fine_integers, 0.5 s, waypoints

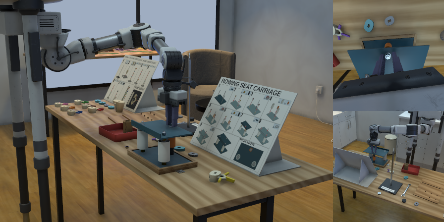R 524 -414 138, 0 1 -100, 13 -99 -1, 20. Base. Camera -299 -1731 539, 51 83 -23, 85 -52 0
52376,-41403,13848,-31247,-2074,7,2047,0,0,0

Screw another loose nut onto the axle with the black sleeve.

52380,-41277,13919,-28459,-13147,-4,947,6,-5,-1
